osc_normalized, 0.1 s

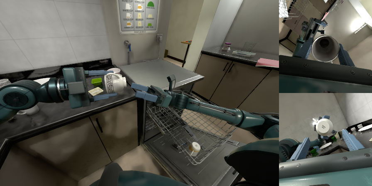R 392 -79 1028, 11 92 39, 97 -1 -26, 86. L 402 7 1059, 22 -97 -13, 50 0 86, 63. Base. Head -14 37. Camera 114 -21 1225, 78 -19 -60, -24 -97 0

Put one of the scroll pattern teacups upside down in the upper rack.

[0.002, 0.058, 0.018, 0.000, 0.000, 0.000, -0.57, 0.000, 0.000, 0.000, 0.000, 0.000, 0.000, -0.04, 0.000, 0.000, 0.000, 0.000, 0.000]
